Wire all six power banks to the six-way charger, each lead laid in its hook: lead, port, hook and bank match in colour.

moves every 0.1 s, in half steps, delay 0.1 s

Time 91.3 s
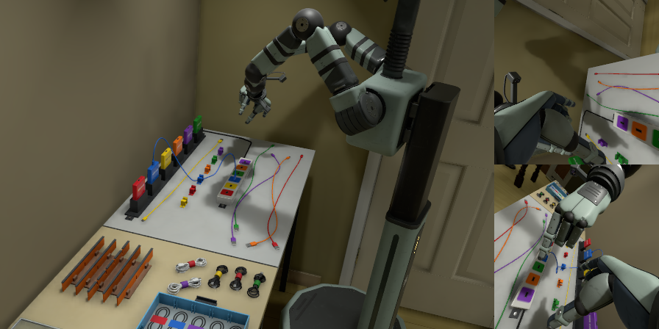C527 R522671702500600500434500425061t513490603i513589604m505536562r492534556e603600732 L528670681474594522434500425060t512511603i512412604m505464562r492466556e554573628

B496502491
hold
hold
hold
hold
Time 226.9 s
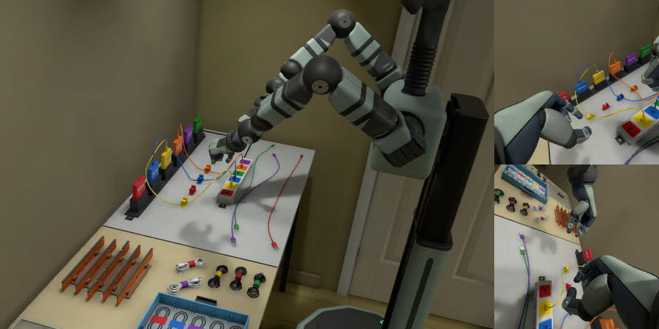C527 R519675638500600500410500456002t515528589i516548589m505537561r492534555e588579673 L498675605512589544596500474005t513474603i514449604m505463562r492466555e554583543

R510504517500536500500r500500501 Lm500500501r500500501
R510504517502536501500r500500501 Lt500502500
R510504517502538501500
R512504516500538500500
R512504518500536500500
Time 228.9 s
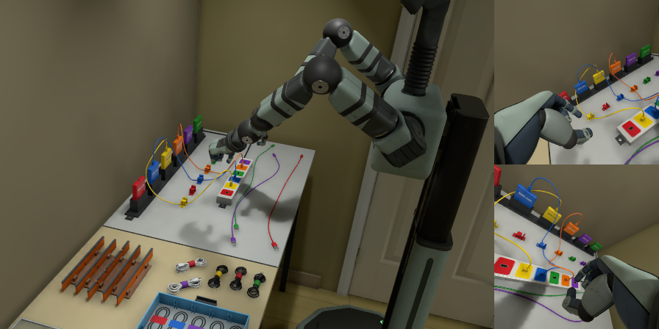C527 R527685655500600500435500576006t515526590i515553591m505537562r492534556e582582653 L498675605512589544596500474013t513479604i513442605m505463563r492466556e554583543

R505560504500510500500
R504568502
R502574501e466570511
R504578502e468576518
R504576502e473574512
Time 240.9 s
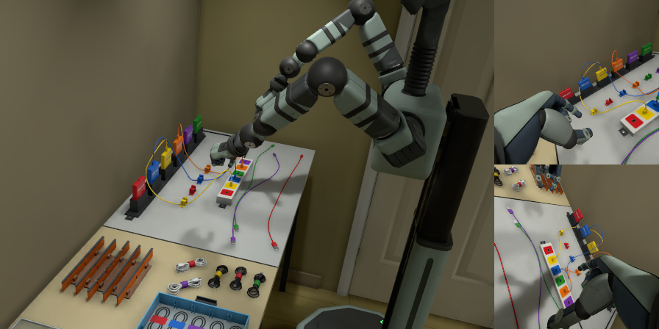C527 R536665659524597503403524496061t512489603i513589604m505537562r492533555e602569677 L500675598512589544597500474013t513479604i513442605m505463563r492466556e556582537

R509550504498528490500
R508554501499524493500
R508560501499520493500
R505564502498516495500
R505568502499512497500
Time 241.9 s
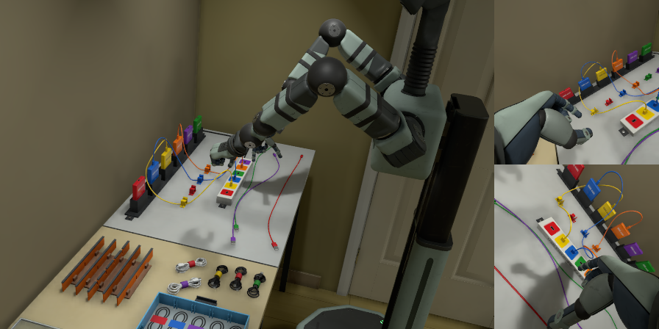C527 R538701660533594491410534525061t512489603i513589604m505537562r492533555e581589675 L500675598512589544597500474013t513479604i513442605m505463563r492466556e556582537

R503566499
R503542499
R502518501
hold
R504500500
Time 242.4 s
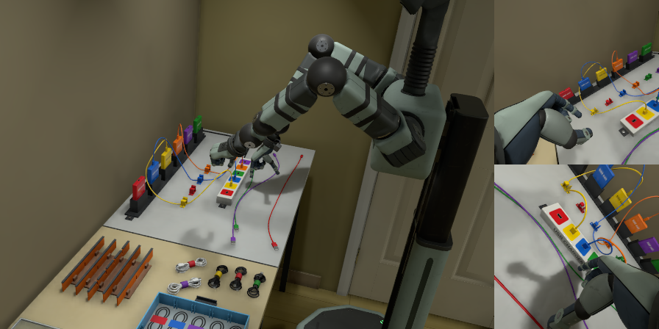C527 R538716660533594491410534525061t512489603i513589604m505537562r492533555e576601675 L500675598512589544596500474013t513479604i513442605m505463563r492466556e556582537

hold
R502500501
hold
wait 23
R502502501
R503520499
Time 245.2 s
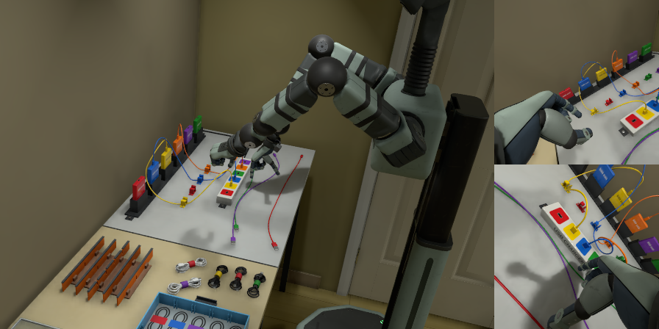C527 R538716660533594491410534525061t512489603i513589604m505537562r492533555e576601675 L500675598512589544597500474013t513479604i513442605m505463563r492466556e556582537

R501538498
R500538500
R501528498
R504516491
R505508485
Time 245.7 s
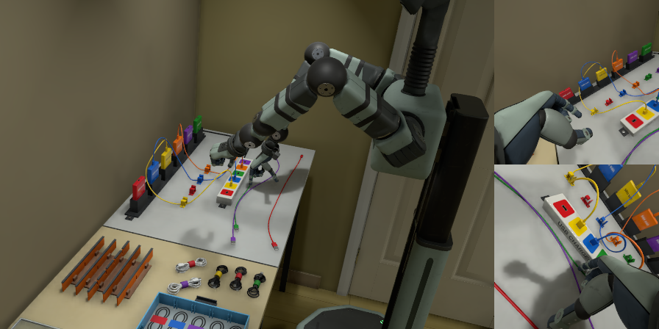C527 R538724660533594491410534525061t512489603i513589604m505537562r492533555e573608675 L499675598512589544597500474013t513479604i513442605m505463563r492466556e556582537

R506504476
R507502470
R507502470i503498501
R507502470i504498501
R509502469i504497502
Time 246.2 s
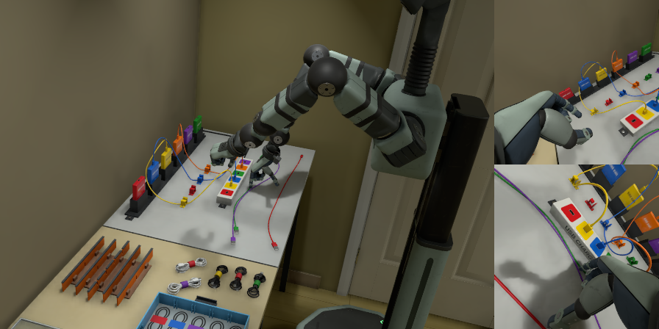C527 R538725654532594492409533526062t512489603i510591603m505537562r492533555e572608671 L500675598512589544596500474013t513479604i513442605m505463563r492466556e556582537

R509502469i505497502
R509502469
R509502471i504496502
R506504481
Ri503496502
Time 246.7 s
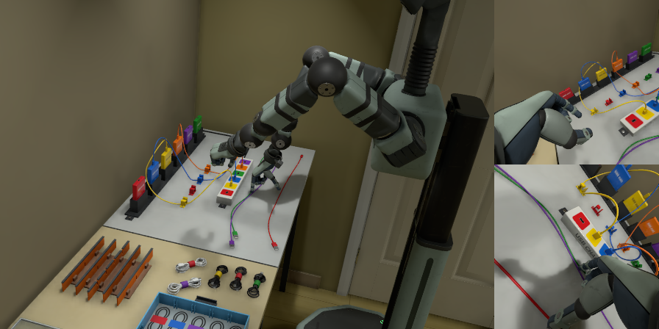C527 R539724647532594492409533526062t512489603i513590603m505537562r492533555e571609666 L500675598512589544596500474013t513479604i513442605m505463563r492466556e556582537

hold
hold
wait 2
R506500496t500502501
R506492496t500509500i501495501
R505482498t500513496i499493502
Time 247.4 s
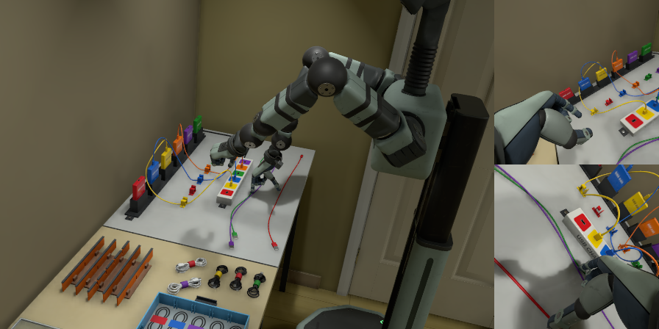C527 R539724646532594492409533526061t512490603i513589604m505537562r492533555e571609666 L500675598512589544597500474013t513479604i513442605m505463563r492466556e556582537

R502476501500500500500t500514490i498492497
R502478501501502503500t501512488i499491492
R499486502502504505500t501510491i500490488
R495492502501504507500t501510495i500491489
R493494501503504508500t501510498i501491493
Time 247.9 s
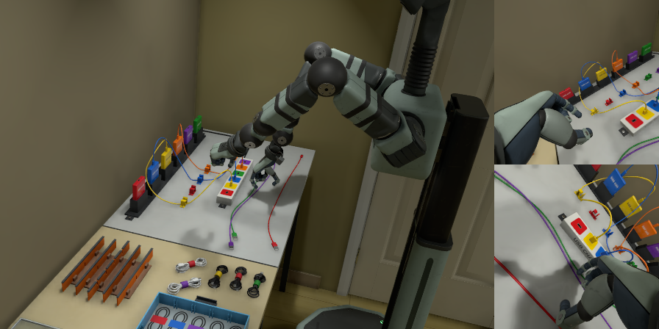C527 R539720646530595492409532527033t513509592i513573598m505537562r492533555e572605666 L500675598512589544597500474013t513479604i513442605m505463563r492466556e556582537

R493494501505506509500t501510499i501491497
R496496500504506511500t501510500i501491500
R496496500502506510500i501490500
R495496502503506508500t500503500i500495500
R494496504504506511500t500502500i501495500
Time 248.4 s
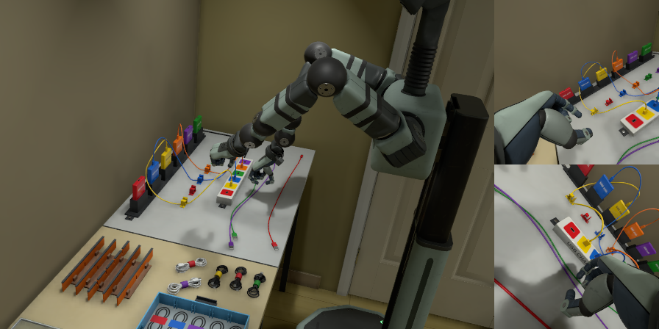C527 R536719646522597493408523533012t515524591i514559592m505537562r491533555e572604664 L500675598512589544597500474013t513479604i513442605m505463563r492466556e556582537

R495496502504506511500t499495499i500497499
R495496502503506508500t500503497i502490496m500500498r500501498
R495496502503506508500t500499500i500498500m499500500r500501500
R495496502504506511500t501502501r500500501
R496498500504504511500t500501500i500499500m500500501r500500501
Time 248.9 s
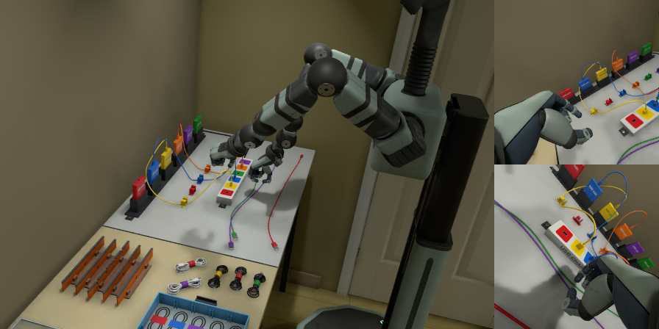C527 R534718647514599495409514539006t514525589i515550590m505537561r491534554e571605661 L500675598512589544597500474013t513479604i513442605m505463563r492466556e556582537

R495498502503506508500t501509496i502491496m501500498r500500498
R495496502503506508500t500499500i500501500m501500500r500499500
R495496502504506511500t500499501i499504502m500500501r500500501
R493496501504506511500
R495496502503506508500t500499501
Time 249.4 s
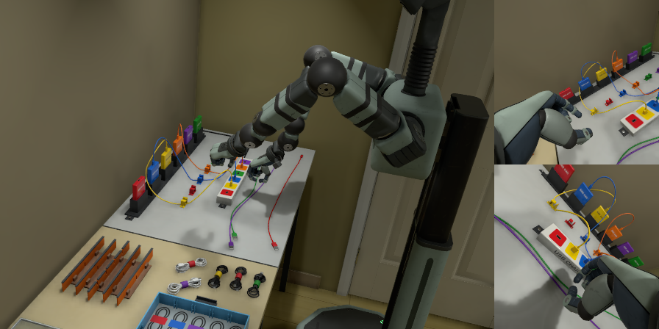C527 R531717647504600498410505544004t515527589i515550591m506537562r492533555e570606658 L500675598512589544597500474013t513479604i513442605m505463563r492466556e556582537

R497496501502502505500
hold
hold
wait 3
R503500503
hold
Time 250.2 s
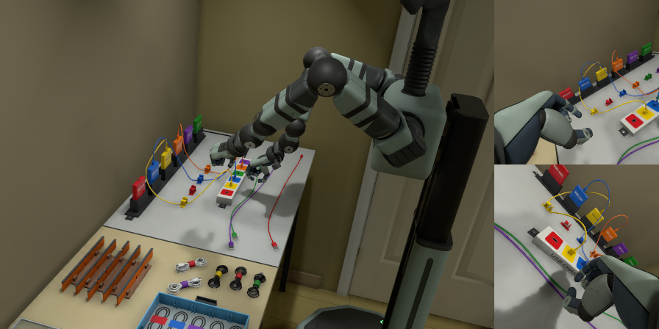C527 R530717647500600500411500546006t515526590i515553592m505537563r491534556e570607656 L500675598512589544597500474013t513479604i513442605m505463563r492466556e556582537

hold
hold
R522494525495494487500t500497500i500503500 L502498496
R541492549489486475500t499493501i499507500 L501498492
R550490560488482473500t499491501i499510500 L502498496
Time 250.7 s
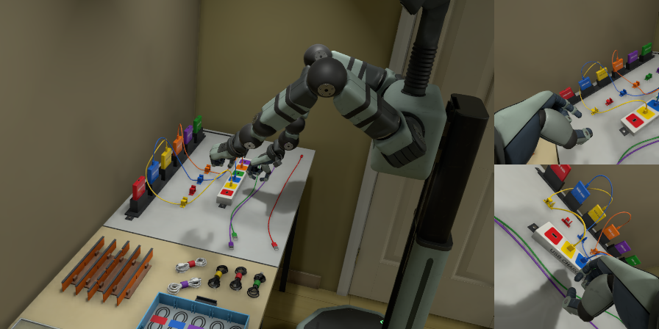C527 R533716651507600498410507543008t515525590i515554592m505537563r491534556e571605659 L499675597512589544597500474013t513479604i513442605m505463563r492466556e556582537

R548492559489480471500t499490501i499511500
R544496553489482471500t498490500i498511499 L502498501
R539500544489484475500t499488503i499511503
R523502526493490486500t499488507i499511508
R509500509t500488511i500511512
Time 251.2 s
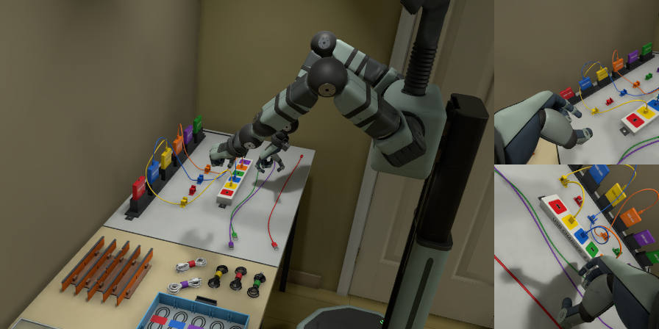C527 R545716665532594491409533526033t513509593i513571594m505537563r491534556e578598678 L499675597512589544596500474013t513479604i513442605m505463563r492466556e556582536

Rt501490510i500509510
Rt501490506i500509505
Rt501492501i501507500
Rt500494499
Rt499496499
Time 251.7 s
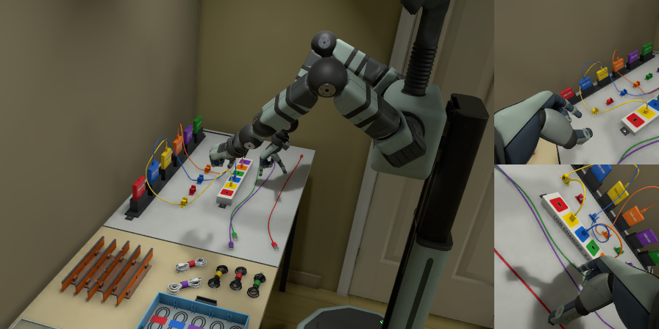C527 R546716665533594491409534525056t514493604i513586605m505537563r491534556e578598680 L499675596512589544597500474013t513479604i513442605m505463563r492466556e556582536

hold
hold
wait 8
R503522499
R501542498
R500540500
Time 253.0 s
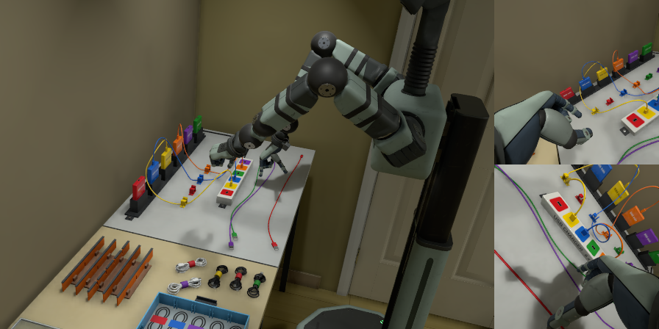C527 R546718665533594491409534526059t512490603i513585605m505537563r491534556e577600679 L499675596512589544596500474013t513479604i513442605m505463563r492466556e556582536

R503528499
R509516495500500500500
R515508491e498510504
R521502487
R525500487i499504499
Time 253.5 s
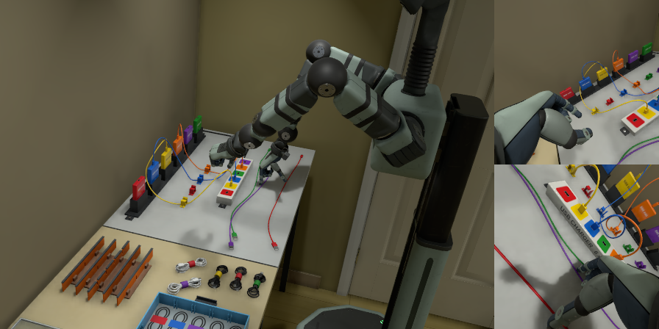C527 R547725664533594491409534525059t512490603i513585605m505537563r491534556e575606679 L499675597512589544596500474013t513479604i513442605m505463563r492466556e556582536

R524500485i500504499
R524500485
R524500485
R524500486
R517500490
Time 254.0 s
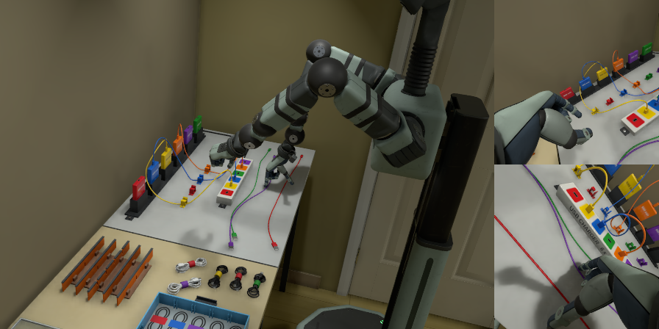C527 R553725660532594491409534526061t512490603i513590603m505537563r491534556e575606678 L499675596512589544596500474013t513479604i513442605m505463563r492466556e556582536

hold
hold
hold
Ri500499500
R502498501t500501501i500498501
R502486501t500505501i500495501
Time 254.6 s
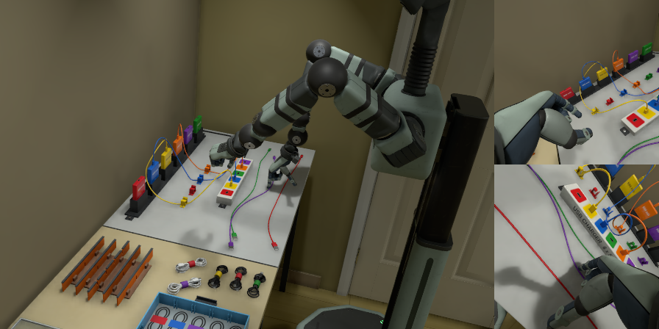C527 R554725659533594491409534525061t512490603i513589604m505537563r491534556e575606677 L499675596512589544596500474013t513479604i513442605m505463563r492466556e556582536

R500474500t500508501i500493501
R499474497t500510497i500491496
R497482497501504503500t500510493i500490491
R494490495502506505500i500490488
R491496491502504505500t501502495i500491490
